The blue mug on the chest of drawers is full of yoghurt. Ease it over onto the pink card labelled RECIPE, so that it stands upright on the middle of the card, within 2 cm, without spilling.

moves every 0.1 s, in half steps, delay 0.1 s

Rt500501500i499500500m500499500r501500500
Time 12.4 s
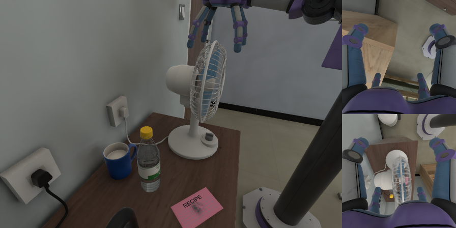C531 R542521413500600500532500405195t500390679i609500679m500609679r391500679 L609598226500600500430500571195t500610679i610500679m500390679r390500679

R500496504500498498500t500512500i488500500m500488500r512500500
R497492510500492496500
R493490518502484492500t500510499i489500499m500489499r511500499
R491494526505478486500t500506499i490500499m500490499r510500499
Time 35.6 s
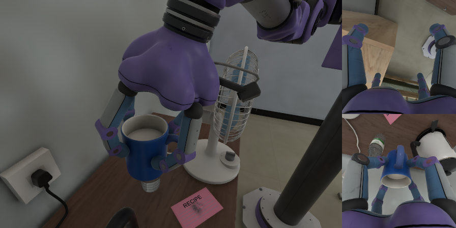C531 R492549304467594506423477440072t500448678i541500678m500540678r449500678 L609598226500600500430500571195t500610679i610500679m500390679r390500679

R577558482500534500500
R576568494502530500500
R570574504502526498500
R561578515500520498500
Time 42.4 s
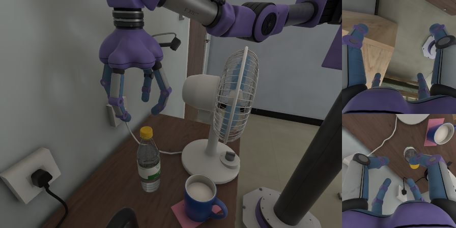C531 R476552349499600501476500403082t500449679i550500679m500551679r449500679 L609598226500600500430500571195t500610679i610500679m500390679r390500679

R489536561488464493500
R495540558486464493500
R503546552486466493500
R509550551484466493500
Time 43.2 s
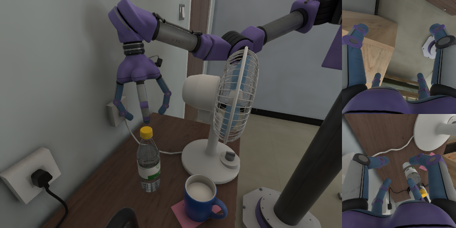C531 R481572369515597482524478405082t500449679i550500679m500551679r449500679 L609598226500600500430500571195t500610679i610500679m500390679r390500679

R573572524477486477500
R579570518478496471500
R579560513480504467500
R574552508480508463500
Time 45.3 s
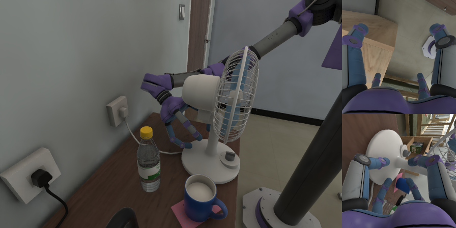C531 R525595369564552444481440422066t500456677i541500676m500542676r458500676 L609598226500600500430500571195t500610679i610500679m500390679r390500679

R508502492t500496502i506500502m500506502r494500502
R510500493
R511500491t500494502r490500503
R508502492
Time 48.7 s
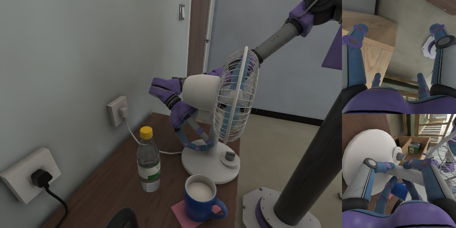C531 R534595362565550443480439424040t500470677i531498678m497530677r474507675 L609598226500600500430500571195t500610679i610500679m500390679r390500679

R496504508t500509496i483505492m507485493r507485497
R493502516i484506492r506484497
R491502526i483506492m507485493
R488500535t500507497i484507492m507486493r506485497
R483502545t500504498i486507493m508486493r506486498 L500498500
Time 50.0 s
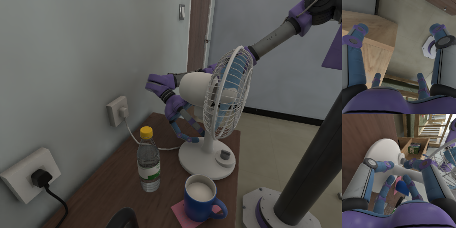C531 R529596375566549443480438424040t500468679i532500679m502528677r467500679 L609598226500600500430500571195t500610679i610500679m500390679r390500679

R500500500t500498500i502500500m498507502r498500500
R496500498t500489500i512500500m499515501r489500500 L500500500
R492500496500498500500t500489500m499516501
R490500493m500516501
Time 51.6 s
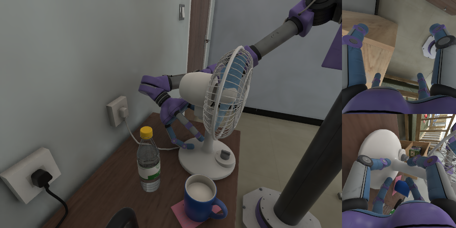C531 R526596369569552449487439422068t500456679i544500679m500544679r457500679 L609598226500600500430500571195t500610679i610500679m500390679r390500679

R508502492500496502500
R510500493
R510500493500498500500
R508502494
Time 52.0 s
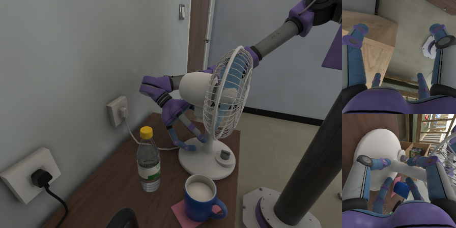C531 R528596368569552450489439421068t500456679i544500679m500544679r457500679 L609598226500600500430500571195t500610679i610500679m500390679r390500679

R508502494
R510502493
R510500493500498500500
R508500492
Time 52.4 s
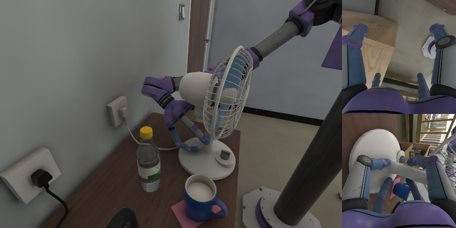C531 R530596367569552451489440421068t500456679i544500679m500544679r457500679 L609598226500600500430500571195t500610679i610500679m500390679r390500679

R508500494
R508502494
R508502492
R510500493
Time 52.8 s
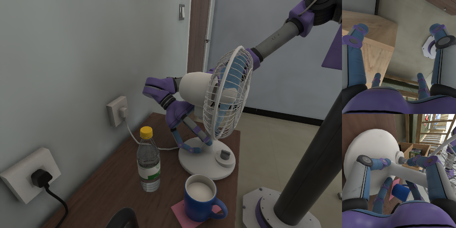C531 R531597365570552451490440421067t500457679i544500679m500544679r457500679 L609598226500600500430500571195t500610679i610500679m500390679r390500679

R510500495
R508502494
R508502492
R508502492
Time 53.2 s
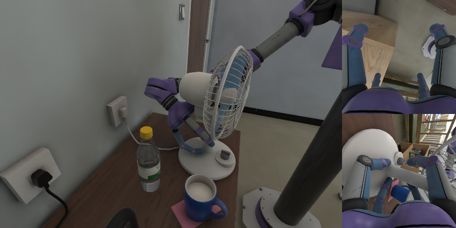C531 R533597364570553451490440421067t500457678i544500679m500544679r457500679 L609598226500600500430500571195t500610679i610500679m500390679r390500679

hold
hold
Rt500501501i497500500m500497500r502500500
Rt500504501i495500500m500495500r505500500
Ri495500500m500495500
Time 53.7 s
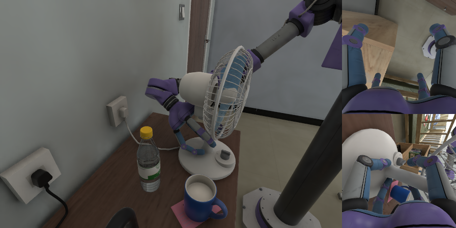C531 R534597364570552451490440421065t500458679i543500679m500543679r457500679 L609598226500600500430500571195t500610679i610500679m500390679r390500679

Rt500506500i495500500m500494500r505500500
Rt500501500i495500500m500494500r500499500
Rt500500499i495500500m500494500
Ri495500500m500494500
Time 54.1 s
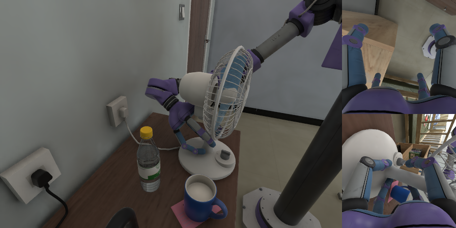C531 R534597364570552451489440421056t500460680i537500679m500536679r459501679 L609598226500600500430500571195t500610679i610500679m500390679r390500679

Ri494500500m500494500
Ri494500500m500494500
Ri494500500m500494500
Ri494500500m500494500
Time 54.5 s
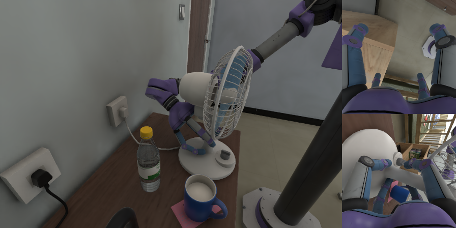C531 R534597364570552451489440421050t500459679i530500679m500529679r459500679 L609598226500600500430500571195t500610679i610500679m500390679r390500679

Ri494500500m500494500
Ri494500500m500494500
Ri494500500m500496500
Ri496500500m500499499
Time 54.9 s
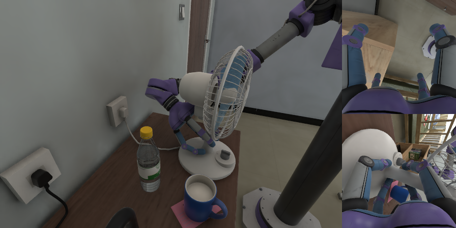C531 R534597364570552451489440421044t500459679i524500680m500523680r459500679 L609598226500600500430500571195t500610679i610500679m500390679r390500679

Rt500509497i487500493m500485492r514500495
Rt500521491i471500481m500469481r531500486
Rt500531484i459500468m500457468r543499475
Rt500531484i459501468m501457467r537496478
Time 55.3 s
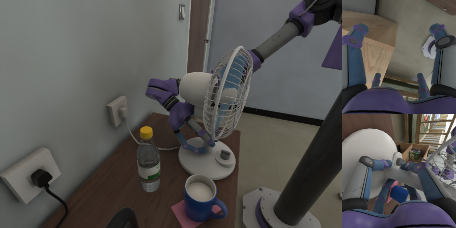C531 R534597363570552451489439421038t500462678i520499678m499520679r471506675 L609598226500600500430500571195t500610679i610500679m500390679r390500679

Rt500530484r529491483
Rr526488485
Ri461502468m502459467r526487485
Ri461503468m503459467
Rr526486485
R496500504r525485486
R494500508
R493498514t500530484i460504467m504459467r525483486
R489498521
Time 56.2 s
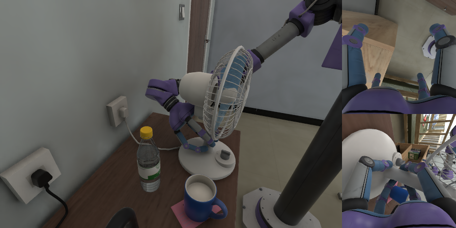C531 R534596364570551451489439421036t500464677i519499678m498520678r472507674 L609598226500600500430500571195t500610679i610500679m500390679r390500679

R488498529i460505467m505459467r526482486
R486498537
R486498541i460505466m507459467r526480485
R486498541 L502500500
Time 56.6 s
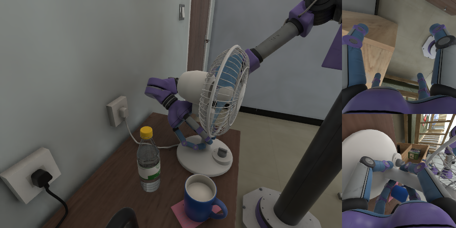C531 R533596368570551450489439422034t500465676i518500678m497519678r471507674 L609598226500600500430500571195t500610679i610500679m500390679r390500679

R486498541i460506466m508459467r526479486
R484498543
R484498543t500528484i460506465r526478486
R484496543m509459467r525477486
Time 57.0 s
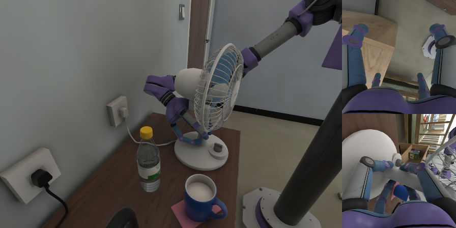C531 R531596375570551450488439422034t500465676i518500678m497519678r470507674 L609598226500600500430500571195t500610679i610500679m500390679r390500679

R486496541
R486496539i461507466r525476487
R488496535i460508465m510459468r525475487
R488496531t500527485i459508464 L500498500
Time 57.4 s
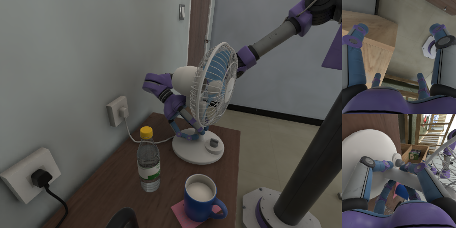C531 R529596381570551450489439422034t500465676i518500678m497519678r470507674 L609598226500600500430500571195t500610679i610500679m500390679r390500679

R488496529504500502500i460508465r524474488
R489496525
R491496522t500529483i460509465m511460467r524473487 L500500502
hold
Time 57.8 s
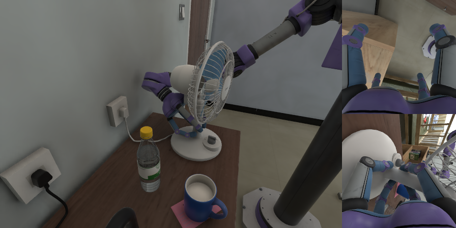C531 R527596384570551450488439422034t500465676i518500678m497519678r470507674 L609598226500600500430500571195t500610679i610500679m500390679r390500679

hold
Rt500527485i459509464m512459467
L500500500
hold
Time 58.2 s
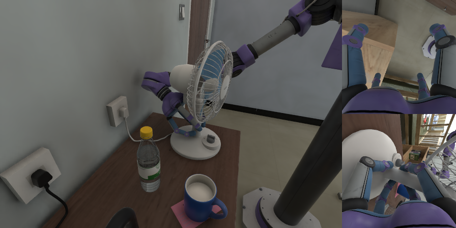C531 R527596385570551450488439422034t500465676i518500677m498519678r470507674 L609598226500600500430500571195t500610679i610500679m500390679r390500679

R500500500500500500500t500526486i460510465r523473488
hold
Ri459510463m513459466
hold
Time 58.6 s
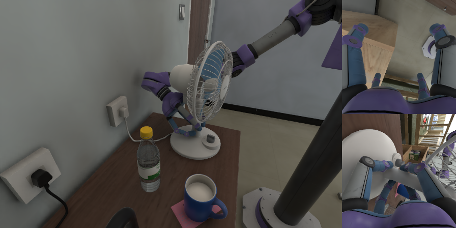C531 R527596385570551450488439422034t500465676i518500677m498519678r470506674 L609598226500600500430500571195t500610679i610500679m500390679r390500679

Ri460511464
Rt500514494i477503485m505477485r514490495
Rt500499500i499500500m500499500r501500500
Rt500498500i502500500m500502500r498500500
Rt500496500i504501499m501503499r496499500
Rt500489501i516501499m502515499r488496502
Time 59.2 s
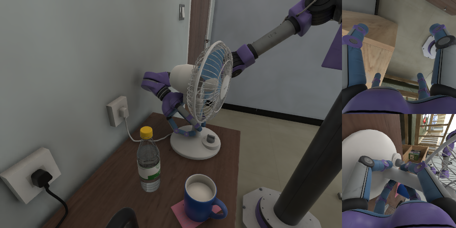C531 R527596385571550450488439422040t500462676i521499678m497522679r468508674 L609598226500600500430500571195t500610679i610500679m500390679r390500679

Rt500486502i528501500m502526499r483495504
Ri524500501m502524500r483493504
Rt500499501i512500501m501512501r494496502
R498500502502502504500i502500501m501502501r502497501
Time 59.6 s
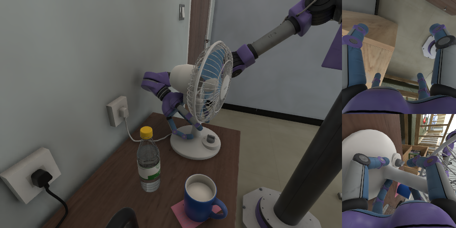C531 R527596385571550450488439422075t500452678i546500678m500546678r451501678 L609598226500600500430500571195t500610679i610500679m500390679r390500679

R492498506504504506500t500501501
R487496509506506508500t500501501i499500500r501499500
R487496509506506506500t500513496i481500493m500481493r518500493
R489498509504506506500t500524491i466500485m500467485r532500486
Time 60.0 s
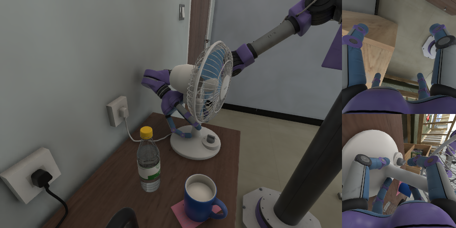C531 R525596387567555449488441420065t500456678i541500678m500541678r458500677 L609598226500600500430500571195t500610679i610500679m500390679r390500679

R489498509504508504500t500499500i502500501m500502501r498500501
R489500513504508504500t500490504i514500505m501514505r487499505
R487502517504510504500i516502505m501517506r482497507
R485500515506514504500i508501502m500509502r492499502 L500500500
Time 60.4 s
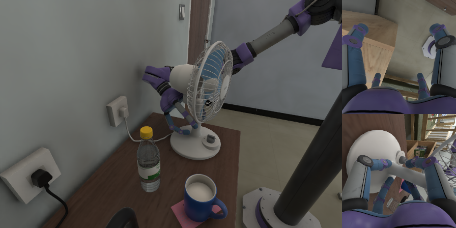C531 R522596389562558447485442420067t500457678i543500679m500544679r456500679 L609598227500600500430500571195t500610679i610500679m500390679r390500679

R485500521508520506500i502500500m500501500r499500500
R487502525506524506500i499500499
R490504528506524506500
R492504528506526506500i499500500r501500500
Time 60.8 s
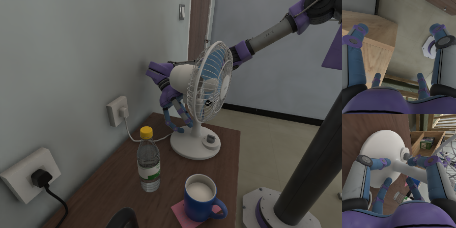C531 R519596393550563441475446420070t500456679i545500679m500545679r455500679 L609598226500600500430500571195t500610679i610500679m500390679r390500679

R495502526506526504500m500499500
R499502526506524504500
R499504526508524504500
R496502534512522507500
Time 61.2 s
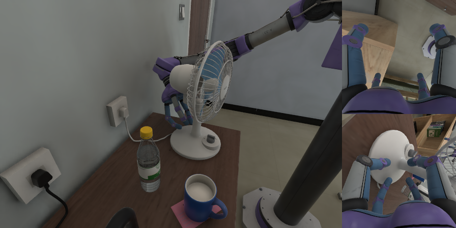C531 R518597399537568437463449423069t500456679i544500679m500545679r455500679 L609598226500600500430500571195t500610679i610500679m500390679r390500679

R490498543518520507500
R483492549524518509500
R477490553530514510500
R477488551530508508500
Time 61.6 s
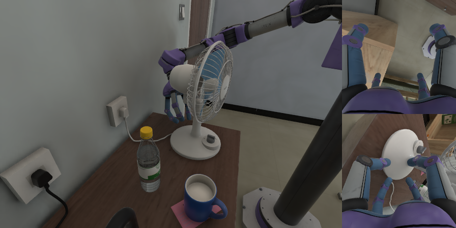C531 R514597409524580445456459420069t500456679i544500679m500544679r455500679 L609598226500600500430500571195t500610679i610500679m500390679r390500679

R477486545528506508500
R482488537522506505500
R486492527516504505500
R493496518510502503500
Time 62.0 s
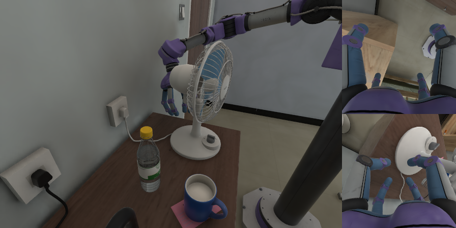C531 R510595417519589458454470416069t500456679i544500679m500544679r455500679 L609598226500600500430500571195t500610679i610500679m500390679r390500679

R498498508
R500498502502500500500
hold
hold
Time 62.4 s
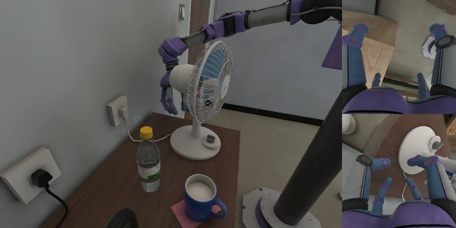C531 R510594418518590460454472416069t500456679i544500679m500544679r455500679 L609598226500600500430500571195t500610679i610500679m500390679r390500679

hold
hold
hold
hold
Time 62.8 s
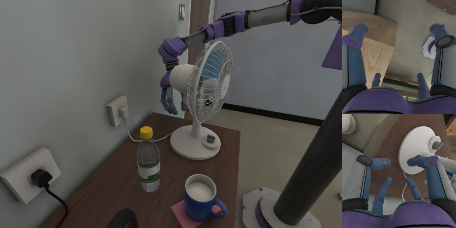C531 R510594418518590460454472416069t500456679i544500679m500544679r455500679 L609598226500600500430500571195t500610679i610500679m500390679r390500679

hold
hold
hold
hold
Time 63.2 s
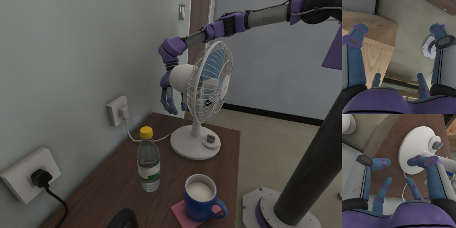C531 R510594418518590460454472416069t500456679i544500679m500544679r455500679 L609598226500600500430500571195t500610679i610500679m500390679r390500679

done
